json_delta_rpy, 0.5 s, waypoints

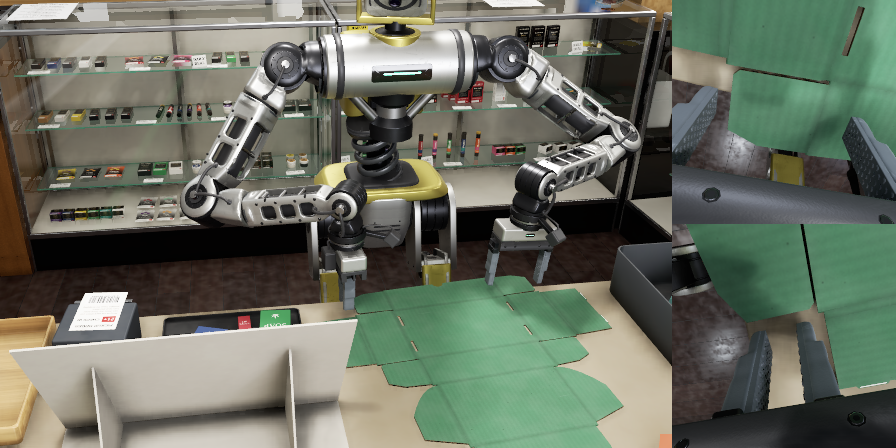R 306 -137 22, 1 1 -100, 100 8 1, 20. L 283 205 26, 1 -8 -100, 6 -99 8, 94. Base. Camera 1477 -344 818, -87 14 -47, 15 99 0

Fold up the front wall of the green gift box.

{"right": {"position": {"x": -14.2, "y": 103.4, "z": 40.0}, "rotation": {"roll": 6.2, "pitch": -11.4, "yaw": 0.1}, "grip": 0.82}, "left": {"position": {"x": 64.5, "y": -40.5, "z": 50.0}, "rotation": {"roll": 1.0, "pitch": -6.1, "yaw": -18.9}}}
